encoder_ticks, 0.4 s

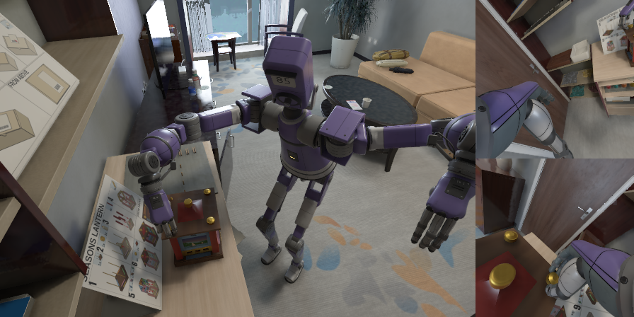R joints 119 25 -81 55 106 -71 -37, 648 -89 210, -2 -4 -100, 42 91 -4, 22, tips 15 27 125, 24 65 125, 6 64 126, -10 40 66. L joints 93 121 -38 106 115 -79 -4, 300 500 368, 0 0 -100, -100 0 0, 96, tips 15 12 123, 21 -106 124, 4 -106 125, -13 -107 122. Torso joints 424. Base. Camera 860 422 893, -57 -53 -63, -66 75 -4
3403,2335,1124,2677,3259,1240,1630,22,15,27,125,24,65,125,6,64,126,-10,40,66,3103,3423,1621,3252,3354,1152,2003,96,15,12,123,21,-106,124,4,-106,125,-13,-107,122,424,0,0,2048

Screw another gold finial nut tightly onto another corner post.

3457,2395,1018,2856,3111,1358,2077,3,17,45,119,23,58,123,6,58,122,-10,40,63,3102,3422,1622,3250,3354,1151,2001,96,15,12,123,21,-106,124,4,-106,125,-13,-107,122,423,0,0,2048
